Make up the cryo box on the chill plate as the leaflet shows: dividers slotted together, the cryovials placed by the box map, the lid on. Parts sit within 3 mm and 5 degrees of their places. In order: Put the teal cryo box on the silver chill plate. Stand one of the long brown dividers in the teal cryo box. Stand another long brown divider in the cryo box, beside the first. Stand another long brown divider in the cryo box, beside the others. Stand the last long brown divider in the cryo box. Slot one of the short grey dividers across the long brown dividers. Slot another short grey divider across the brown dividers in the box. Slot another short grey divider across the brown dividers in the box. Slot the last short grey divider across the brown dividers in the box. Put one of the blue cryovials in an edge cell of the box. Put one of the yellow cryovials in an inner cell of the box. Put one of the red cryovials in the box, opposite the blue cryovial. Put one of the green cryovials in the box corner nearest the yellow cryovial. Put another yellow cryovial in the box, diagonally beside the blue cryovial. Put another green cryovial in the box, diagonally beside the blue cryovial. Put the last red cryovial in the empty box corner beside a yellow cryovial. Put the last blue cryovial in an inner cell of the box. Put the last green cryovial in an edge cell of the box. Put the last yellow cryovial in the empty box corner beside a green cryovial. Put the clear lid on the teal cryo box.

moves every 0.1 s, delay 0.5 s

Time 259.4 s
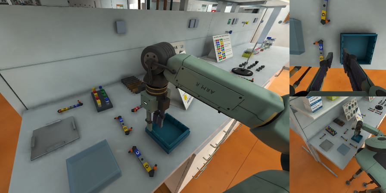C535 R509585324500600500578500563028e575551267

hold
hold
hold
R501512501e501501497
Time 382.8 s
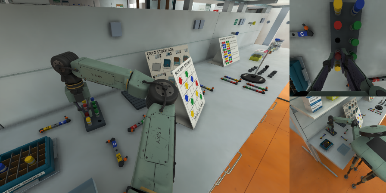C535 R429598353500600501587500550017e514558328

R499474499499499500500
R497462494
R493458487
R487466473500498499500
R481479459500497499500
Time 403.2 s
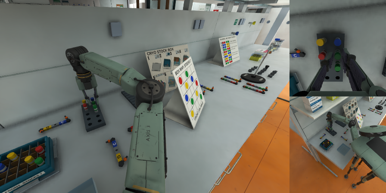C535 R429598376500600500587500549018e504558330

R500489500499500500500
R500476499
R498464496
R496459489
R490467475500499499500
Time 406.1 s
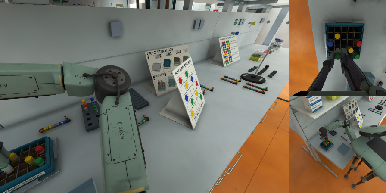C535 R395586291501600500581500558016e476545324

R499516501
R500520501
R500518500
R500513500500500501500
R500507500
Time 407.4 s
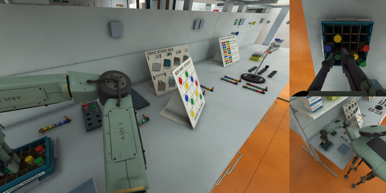C535 R394596291500600500581500558025e477549326

R509480526500498500500
R512488540500498500500
R514495548500498500500
R515498549500497500500
R515500549501497500500
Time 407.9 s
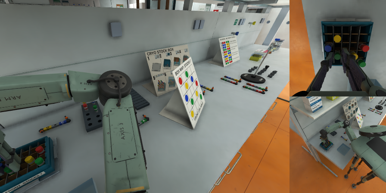C535 R395593293500600500581500558028e478548326

R515500548501497500500e516509504
R515500548500497499500e513510504
R515500550e512508503
R515500549501498500500e510506502
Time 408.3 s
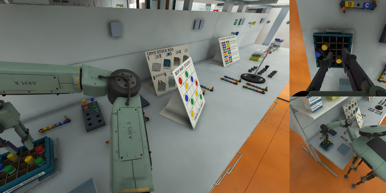C535 R400589310500600499579501561028e487550328

R514501548501497500500
R515500549501497500500
R514500548501497500500
R515501548501497500500e502496499
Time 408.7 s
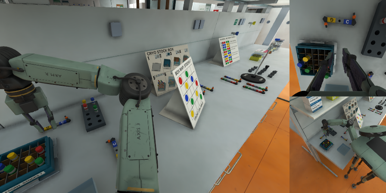C535 R407588331500600499576501565028e494554329

R514503546501497500500e501491497
R511505537
R507508525501499500500
R503508513
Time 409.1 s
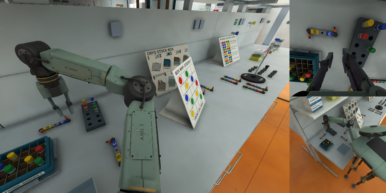C535 R413588351500600499574501567028e496556330

R501506504
hold
hold
R499500500
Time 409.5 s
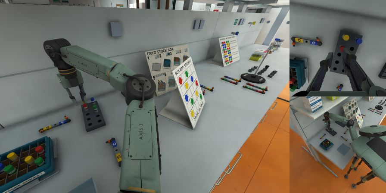C535 R419590369500600499571501570028e496555330

hold
hold
hold
R500507500
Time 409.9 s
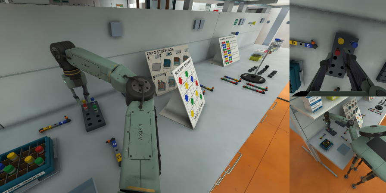C535 R419592371500600500571500570028e496555330

R500513500
R500514500
R500512500
R500507500
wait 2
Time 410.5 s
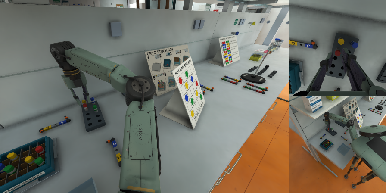C535 R419594371500600500571500570028e496557330

R500500499500500500483
hold
R500500500
hold
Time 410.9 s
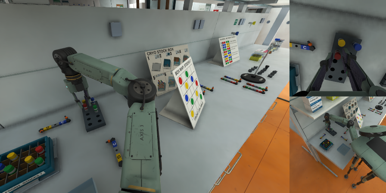C535 R419598371500600500571500570028e497558331

hold
hold
hold
hold
R500487500
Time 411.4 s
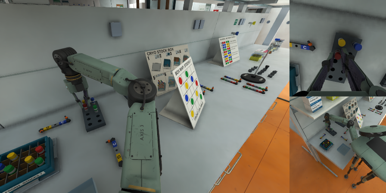C535 R419598371500600500571500570017e497558331

R499473499
R496461493501498500500
R492458485501496500500
R483467471500492500500
R475481459499489500500
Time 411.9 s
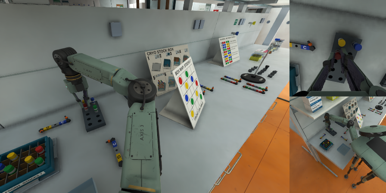C535 R419598371500600500571500570016e497557330

R472492452500487499500
R471497450500487500500
R472499451499487500500
R472500452499487500500
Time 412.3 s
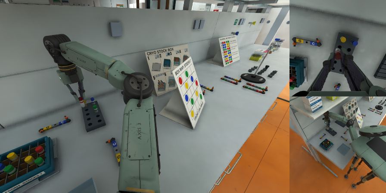C535 R417582366500600501568500573016e493549328

R471500452499487500500
R471500451500487500500
R471500451500487500500
R471501451499487501500
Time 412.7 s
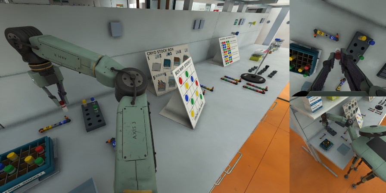C535 R404578346500600501553499585016e486547326

R472503452499487501500
R473507454499488500500
R482515468500492500500
R490521483500496500500
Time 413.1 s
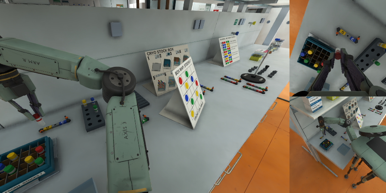C535 R392578325501600501535499594016e476546324

R497518495
R499509500
hold
R500500500
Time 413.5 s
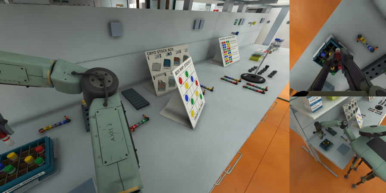C535 R380580305500600500518500598016e464546321

hold
hold
R500504500
R499510500e500507503
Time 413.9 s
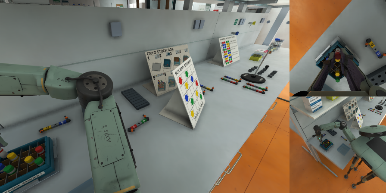C535 R379586302500600500516500599016e464548322

R499517500e500512505
R500520500
R500517501
R500512500
R500507500
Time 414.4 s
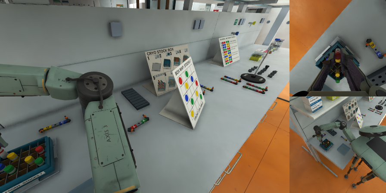C535 R379588302500600500516500599016e464550322

R500504500500500500510
R500501500500500500508
hold
hold
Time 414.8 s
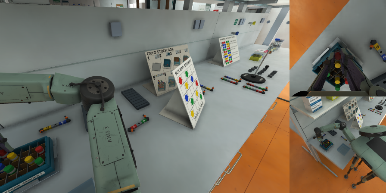C535 R378595302500600500516500599016e464553324

hold
hold
R503489505500500501504
R508478512499499501500
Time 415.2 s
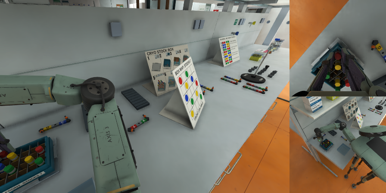C535 R378596302500600500516500599024e464554324

R516479525
R523488536500498500500
R527496543500497499500
R528499543
R528500544500498500500
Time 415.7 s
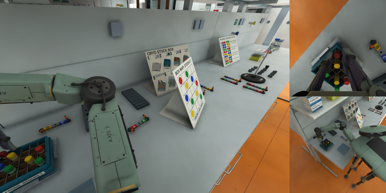C535 R380592305499600500516500599028e466552324

R529500544501497500500
R529500544
R528500544500498500500
R527500544500497500500
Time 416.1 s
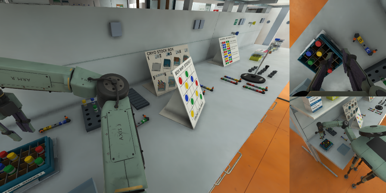C535 R391588322500600499513501599028e477553327

R528501544e519498500
R528500544501498499500e518492497
R528499544501497499500e515495498
R527500544e510501500
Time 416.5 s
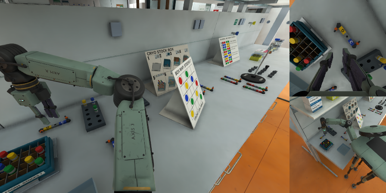C535 R403588341499600499509501600028e489555330

R527501545500498500500
R524501547500498500500
R517501544501498500500
R505506534501498500500
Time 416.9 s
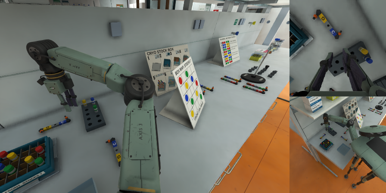C535 R415588360500600500505500600028e496554329

R495510522
R493509511
R496506504
hold
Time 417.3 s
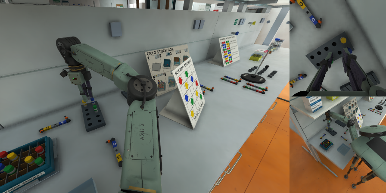C535 R425589379500600499502501600028e496555330

hold
R499500499
hold
R499501500
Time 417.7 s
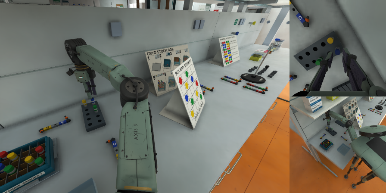C535 R424592385500600499501501600028e491557330

R499506500500499500500
R499512499
R500514499
R500513500
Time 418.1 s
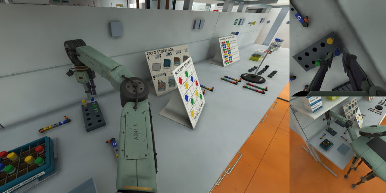C535 R424592385500600500501500600028e491557330

R500507500
hold
hold
R500500500500500500483
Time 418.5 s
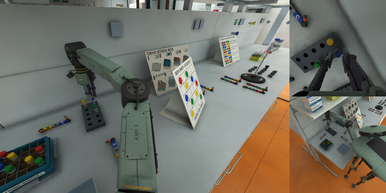C535 R424596385500600500500500600028e492559331

hold
hold
hold
hold
hold
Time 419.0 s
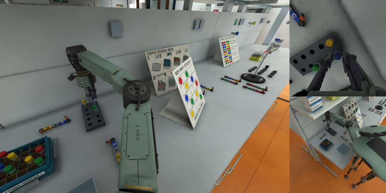C535 R424598385500600500500500600028e493560331

hold
hold
R500488500
R500476499
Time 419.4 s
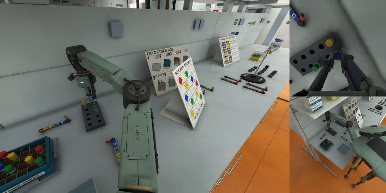C535 R424598385500600500500500600017e493560331

R499463495501500500500
R498459489
R495465474500499499500
R493478460
R491490452500498500500
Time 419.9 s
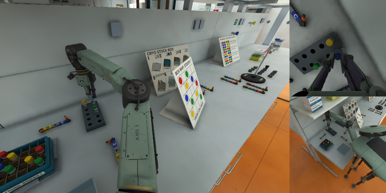C535 R424593385500600500500500600016e492557331

R490496449499498500500
R489499450498498500500
R487501450498498500500
R484501449499498500500
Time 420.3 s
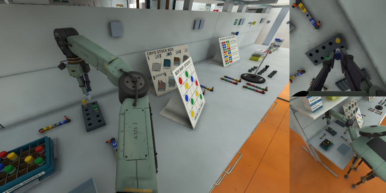C535 R422579375500600501499499600016e493550328

R482501449499498500500
R480500450499498500500
R479500452499498500500
R478501452499498500500
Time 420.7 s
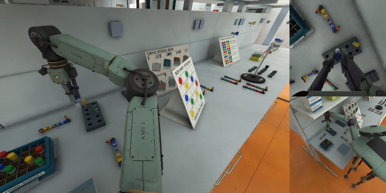C535 R417578353500600501496499600016e498548327

R477502452
R478504453499498500500
R480507457
R486515470
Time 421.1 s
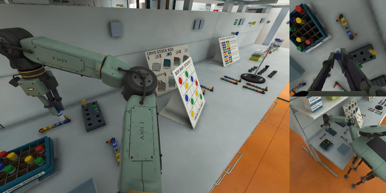C535 R409578332500600501493499600016e494545326

R493521486500499501500
R498517496
R500508500
R500503500
